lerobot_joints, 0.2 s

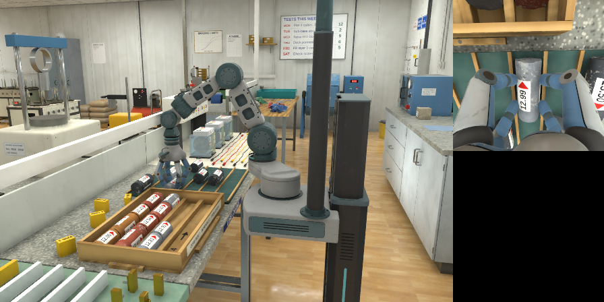R joints 59 -64 20 112 0 48 51, 505 -115 49, 0 0 -100, 69 -73 0, 59, tips 0 -39 156, 39 0 157, 0 39 157, -39 0 157. Torso joints 551. Base. Camera -46 1262 537, 22 -94 -24, -97 -23 -1
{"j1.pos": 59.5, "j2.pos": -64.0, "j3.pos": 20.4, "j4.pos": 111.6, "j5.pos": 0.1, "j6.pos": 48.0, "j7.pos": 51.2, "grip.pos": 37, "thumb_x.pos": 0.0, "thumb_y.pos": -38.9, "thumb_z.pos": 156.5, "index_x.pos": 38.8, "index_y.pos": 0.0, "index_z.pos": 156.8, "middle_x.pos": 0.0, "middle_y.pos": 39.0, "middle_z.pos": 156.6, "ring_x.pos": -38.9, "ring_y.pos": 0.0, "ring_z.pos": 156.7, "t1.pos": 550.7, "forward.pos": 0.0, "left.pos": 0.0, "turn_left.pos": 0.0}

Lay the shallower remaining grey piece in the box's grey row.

{"j1.pos": 59.4, "j2.pos": -63.9, "j3.pos": 19.8, "j4.pos": 111.5, "j5.pos": 0.1, "j6.pos": 48.7, "j7.pos": 51.2, "grip.pos": 25, "thumb_x.pos": 0.0, "thumb_y.pos": -11.5, "thumb_z.pos": 144.6, "index_x.pos": -2.2, "index_y.pos": 0.0, "index_z.pos": 135.5, "middle_x.pos": 0.0, "middle_y.pos": 0.0, "middle_z.pos": 137.6, "ring_x.pos": 1.1, "ring_y.pos": 0.0, "ring_z.pos": 136.2, "t1.pos": 550.7, "forward.pos": 0.0, "left.pos": 0.0, "turn_left.pos": 0.0}
